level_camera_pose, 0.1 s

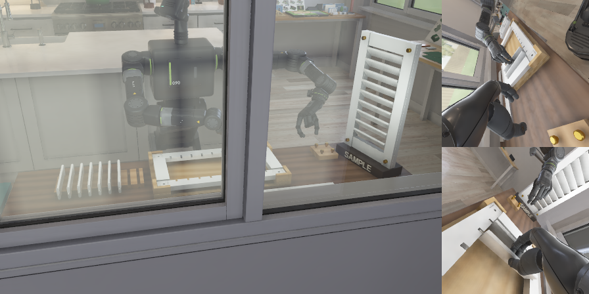R 118 811 1538, 23 96 -17, 94 -18 27, 5, tips 15 37 125, 23 58 125, 6 56 125, -10 43 56, -22 42 51. L 384 747 1639, 16 91 -39, 92 0 39, 53, tips 15 -13 124, 24 -81 126, 6 -81 125, -10 -40 66, -22 -39 59. Base. Camera 1653, 1 45 89, 100 -1 0
R529703634523596483594482527005t500500500i500500500m500500500r500500500l500500500 L596687660516591461592500539053t500500500i500500500m500500500r500500500l500500500 B500500500

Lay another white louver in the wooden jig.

R530704634523596483595482527000t500517494i499493498m499489494l501499501 L596687660516591461592500539054r500501499l501500500
